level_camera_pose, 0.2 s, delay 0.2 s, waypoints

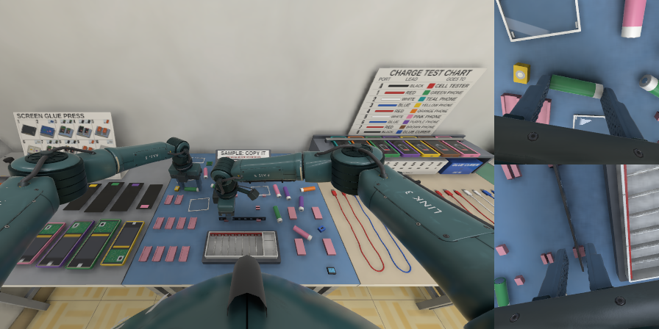R -62 518 326, 0 100 1, -1 1 -100, 22. L -239 539 467, 0 100 1, 100 0 -7, 64. Base. Head 0 41. Camera 565, 0 66 75, 100 0 0
R485629332500600501499501400022 L440635367500600501600500493064 B500500500 E500500

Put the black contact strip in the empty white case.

R484634332500600501499501400022 L440635367500600501600500493062
